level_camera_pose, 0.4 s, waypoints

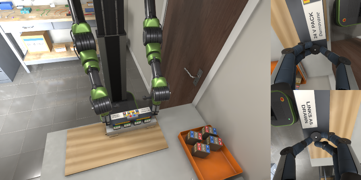R -146 744 449, 0 100 -1, 25 0 -97, 11, tips 0 -17 142, 12 19 145, -12 2 139. L 154 744 532, 0 100 -1, 2 1 100, 18, tips 0 18 143, 12 -17 145, -12 -18 146. Base. Camera 901, 3 73 68, 100 -4 0
R463686362500600499525500403011t500500500i500500500m500500500 L538686383500600499502501600018t500500500i500500500m500500500 B500500500

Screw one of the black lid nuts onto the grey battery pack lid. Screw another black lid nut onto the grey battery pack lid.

R465686363500600500439500421000t500516495i500482494m500506504 L538686383500600500579500561003t500488496i500509497m500511497
